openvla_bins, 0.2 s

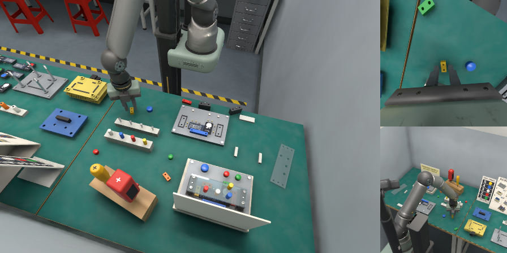R -247 -82 753, -4 56 83, 97 -17 16, 24. Base. Camera 1440, 4 -56 -83

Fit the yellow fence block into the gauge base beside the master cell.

128 132 135 128 128 128 55 128 128 128
